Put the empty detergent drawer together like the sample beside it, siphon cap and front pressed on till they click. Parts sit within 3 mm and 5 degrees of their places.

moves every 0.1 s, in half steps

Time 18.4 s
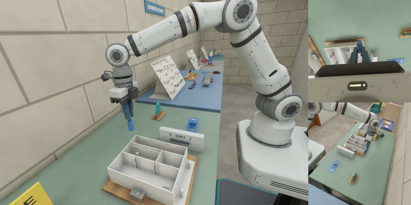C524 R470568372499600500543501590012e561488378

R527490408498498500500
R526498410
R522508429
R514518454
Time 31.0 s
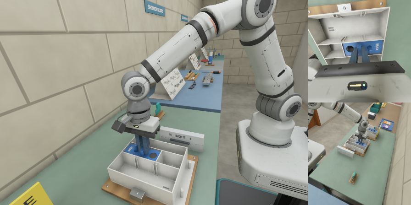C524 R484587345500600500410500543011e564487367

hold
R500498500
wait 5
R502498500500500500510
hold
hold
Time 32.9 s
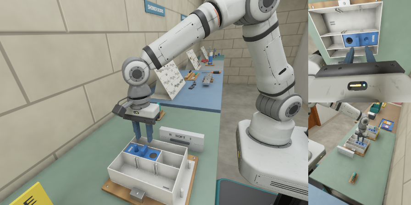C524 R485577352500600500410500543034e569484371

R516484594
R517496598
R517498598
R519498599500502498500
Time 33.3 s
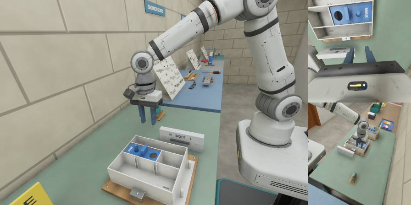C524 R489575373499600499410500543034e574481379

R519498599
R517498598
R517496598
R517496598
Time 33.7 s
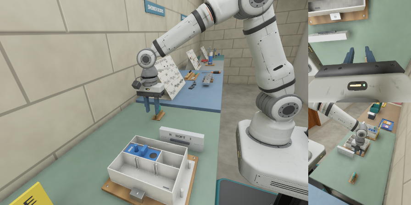C524 R493575395500600499410501544034e577479387

R517498598
R517498598
R517498598
R517498598
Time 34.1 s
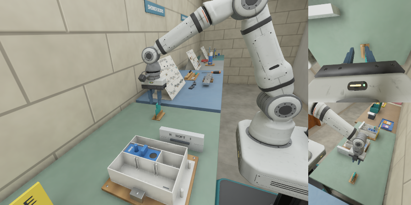C524 R496575414500600499410501544034e578480394

R516500594
R514510573
R510520547
R503518523
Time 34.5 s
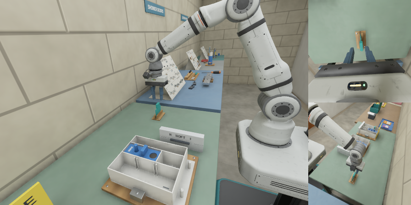C524 R499577432500600499410501544034e577481400

R500510508
hold
hold
R500498498
hold
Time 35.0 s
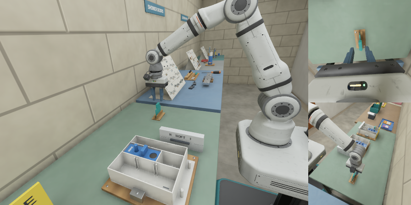C524 R499580434500600500410500544034e576482401

R500500500
R498510502
R494522501500498500500
R496532499
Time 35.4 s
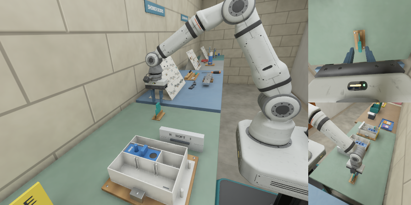C524 R498583434500600500410500543034e575482401

R498534500
R500524500
R500512500
hold
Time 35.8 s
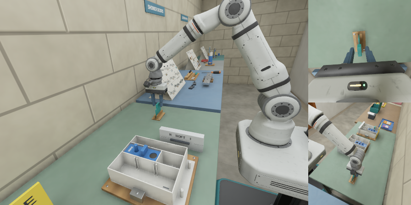C524 R498588434500600500410500543034e572484402

hold
R500498500500500500473
hold
hold
hold
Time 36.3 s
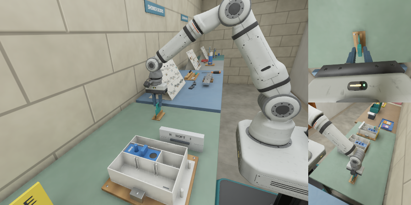C524 R498588434500600500410500543018e572484402

hold
hold
hold
hold
R500476500
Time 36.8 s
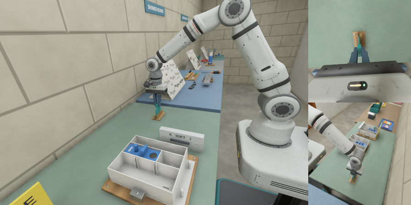C524 R498588434500600500410500543011e572484402

R500452498
R497428485
R493418468
R486428444
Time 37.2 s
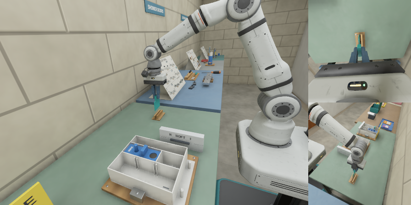C524 R497573429500600500410500543011e577481399

R481450422
R475468408
R475478402
R477482403
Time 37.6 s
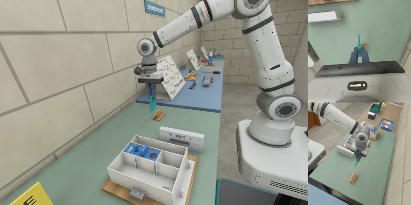C524 R492566409500600500410500543011e578479392

R477484403
R475486402
R475486402
R474486404
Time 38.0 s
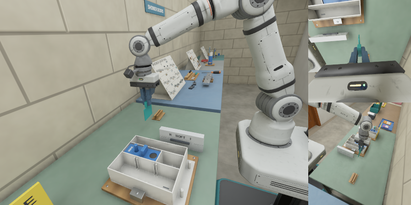C524 R487564390501600500410500543011e576480385

R477486403
R477486403
R477486403
R475486402
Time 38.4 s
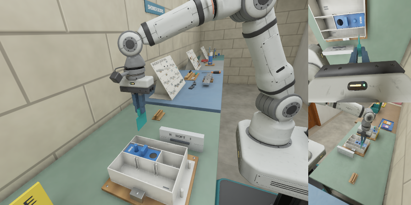C524 R482561366501600500410501543011e572482378

R475488402
R475490402
R477494403
R476506405
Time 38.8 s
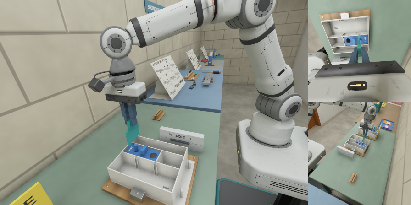C524 R476560344501600500410501543011e565487369

R478522413
R485536439
R492540470
R498528489
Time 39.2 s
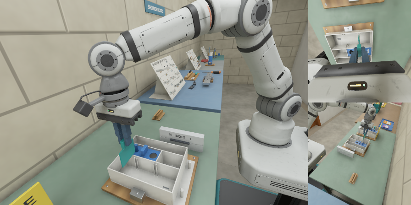C524 R473567333501600500410501543011e560492363

R498514498
R500504500
hold
hold
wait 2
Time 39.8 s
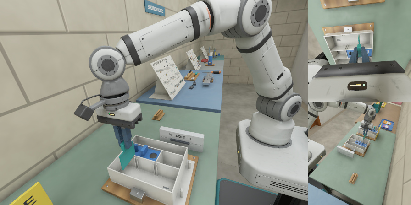C524 R473569333501600499410501543011e559492362

R502500500
R502502500
R502504500
R500508500
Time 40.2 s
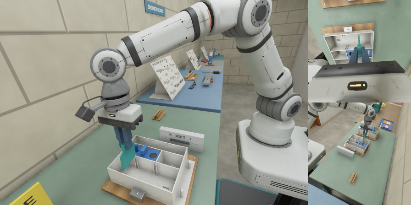C524 R474570333501600499410501543011e559492362

R500508500
R500508500
R500508500
R500510500
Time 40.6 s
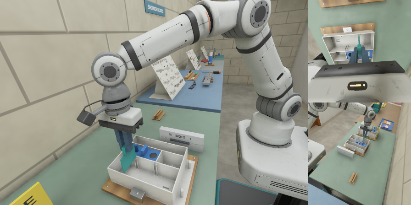C524 R474572333501600499410501543011e559493362

R500508500
R500504500
hold
hold
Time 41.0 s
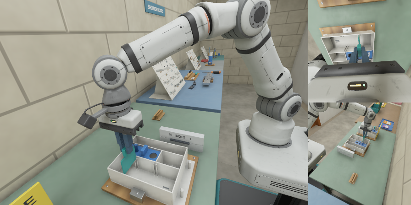C524 R473574333501600499410501543011e558493362

R502514500
R502532498
R500540498
R500538500
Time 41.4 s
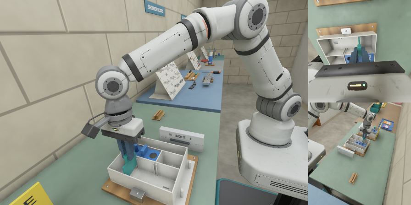C524 R474581333501600500410501543011e557494362

R500530500
R502520500
R502510500
R500506500
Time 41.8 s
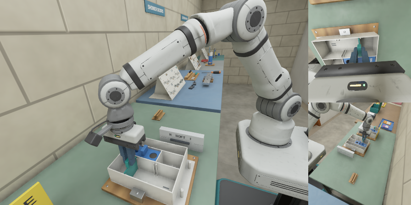C524 R474585333501600500410501543011e556495361

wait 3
R500502500
R500506500
R500498500
hold
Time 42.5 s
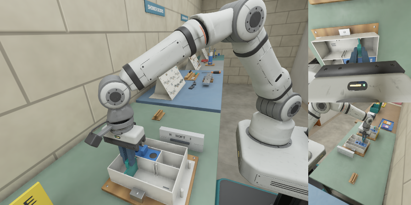C524 R474586333501600500410501543011e556495361

hold
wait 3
R500498500500500500515
hold
hold
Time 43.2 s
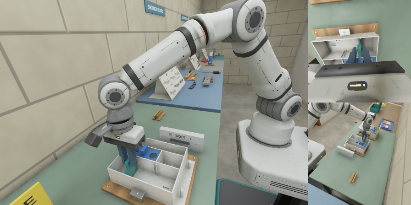C524 R474586333501600500410501543023e556495361

hold
hold
hold
R502476500
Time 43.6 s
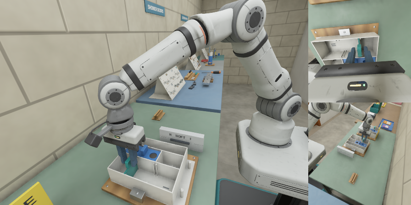C524 R474586333501600500410501543026e556495361

R503456503500506500520
R517446514500524500500
R535452528500544500500
R551468538500554500500
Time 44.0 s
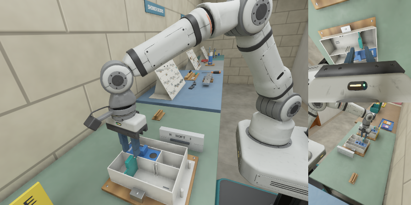C524 R477576336501600499419501558036e561490364

R558486544500554500500
R559498546500554500500
R559500548500556500500
R561502547500554500500
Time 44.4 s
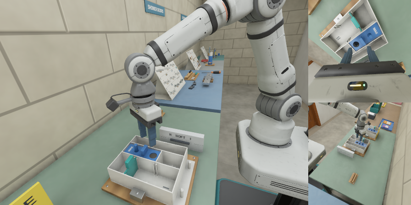C524 R490575346500600499449501586046e573482370

R561504547500554498500
R561502548500554498500
R559502548502554500500
R559504546502554500500
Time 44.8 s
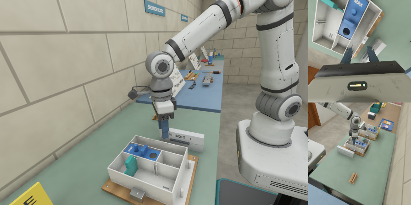C524 R503576357500600499488501599046e584476375

R561504547500554498500
R559504548500554498500
R557506546500552500500
R544514534500544500500
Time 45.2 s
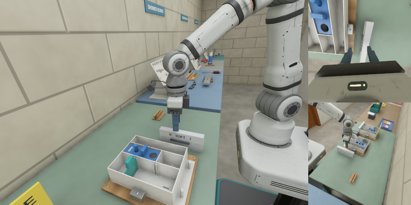C524 R516578367500600499529501596046e596473379

R528520521500532498500
R512518509500518498500
R505510503
R500504500
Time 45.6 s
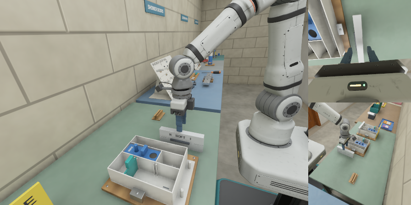C524 R520582370500600499544501590046e597473379

R498500500
hold
hold
R498510502
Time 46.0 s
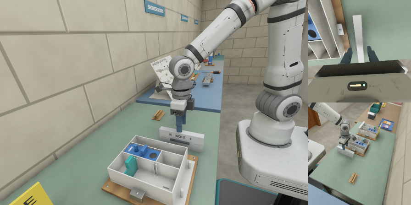C524 R520583370500600499544501590046e596473379

R497524503
R497530503
R500528500
R502520500
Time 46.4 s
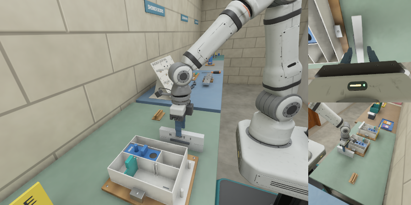C524 R519589370501600499544500590046e592474379

R500510500
R500502500
hold
R500498500502500500469
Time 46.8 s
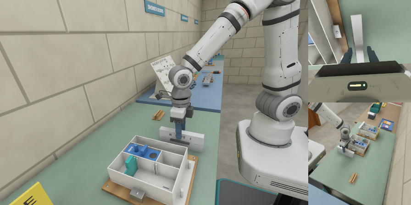C524 R520590370501600499544500590046e591474379

hold
hold
hold
hold
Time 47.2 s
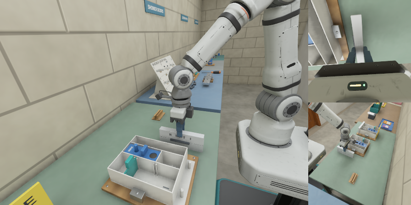C524 R519590370500600500544500590024e591474379

hold
hold
hold
R500478500500490500500
R500456500500476500500
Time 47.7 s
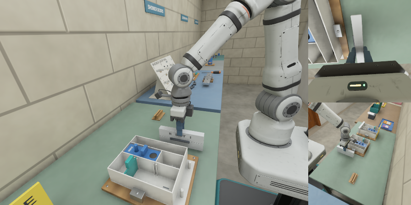C524 R519589370500600500541500591023e592474379

R500434498500460500500
R499422494500448500500
R498416481500442500500
R497422469500442500500
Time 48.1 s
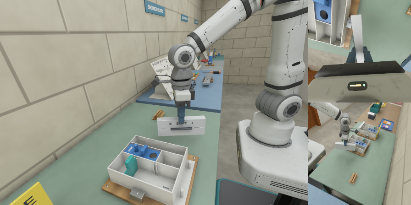C524 R519571367500600500500500600023e601472379

R495436450500442500500
R494454433498440500500
R495472423498440500500
R492488418500442500500
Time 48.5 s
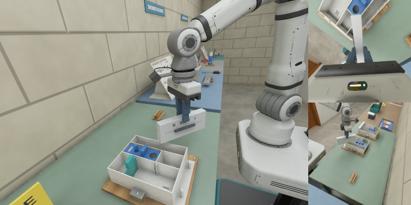C524 R518563352500600500456500590023e602472377

R493500414500442500500
R493506414500440500500
R492510416498440500500
R493510421498444500500
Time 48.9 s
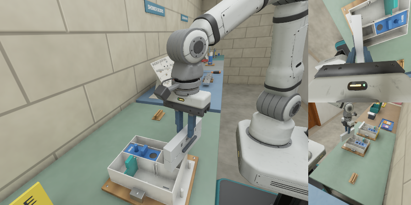C524 R517565334500600500421500561023e596473372

R496518438498454500500
R497522458500466500500
R498518481500480500500
R499510496
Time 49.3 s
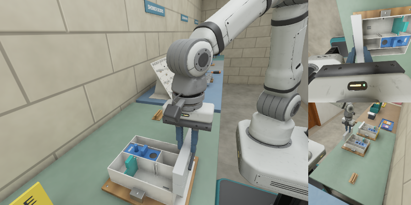C524 R516569326500600500410500543023e591475367

hold
hold
R500498500
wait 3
R502500502
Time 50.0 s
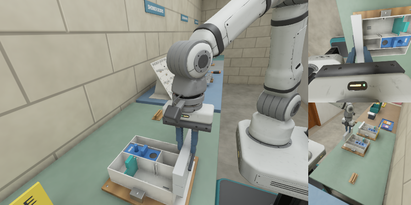C524 R516570326500600500410500543023e591475367

R502506502
R500518502
R500532500
R500536500
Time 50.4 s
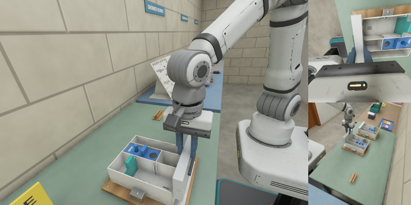C524 R516576327500600500410500543023e589476366

R500530500
R502522500
R502516500
hold
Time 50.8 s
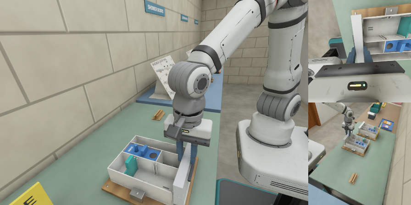C524 R516580327500600500410500543023e587477365

R500500500
hold
hold
R500508498498500500500
R500520498
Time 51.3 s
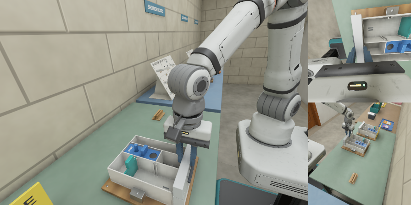C524 R516582327500600499410500543023e587477365

R502524500
R502520500
R502518500
R500514498
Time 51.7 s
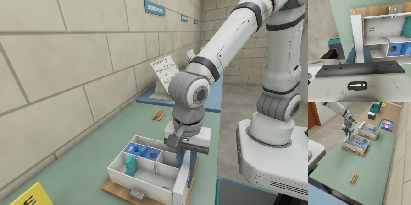C524 R516586327500600500410500543023e585478364

R502512498
hold
hold
R502502498
R502494498
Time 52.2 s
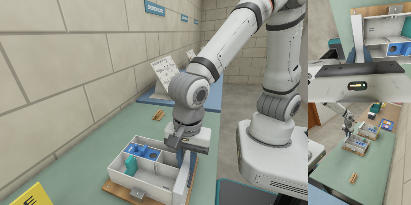C524 R516586327500600500410500543023e585478364

R502492498
hold
hold
R502494498498500498515
R502496498
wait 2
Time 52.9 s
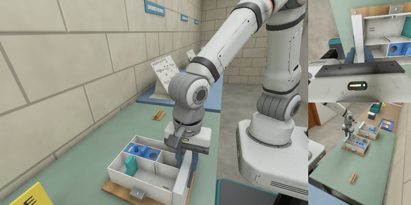C524 R516586327500600499410500543030e585478364

R500498500500500500500
hold
hold
hold
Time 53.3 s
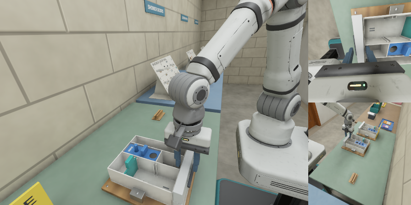C524 R516586326500600499410500543038e585478364

R500476500
R502452500
R511428507
R522414513
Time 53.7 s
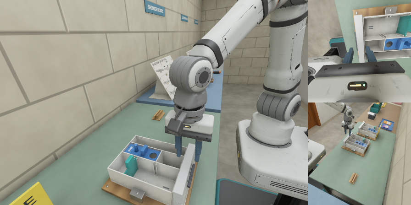C524 R518575327500600499410500543038e589476366

R533410520
R540416521
R538434521
R531456517
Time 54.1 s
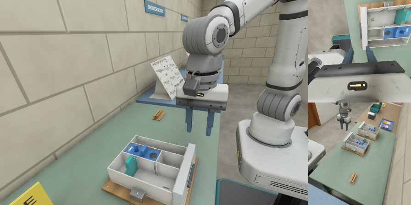C524 R526559332500600499410500543038e602472373

R516478510
hold
hold
hold
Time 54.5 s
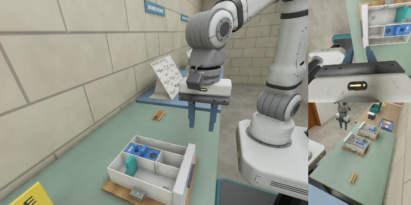C524 R527558333500600499410501543038e605471374

R500496500
hold
hold
hold
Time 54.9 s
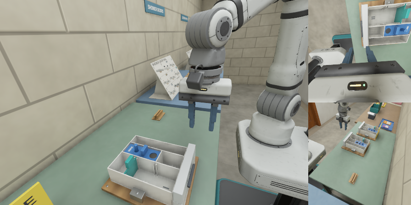C524 R527557333500600499410501543038e605471374

hold
hold
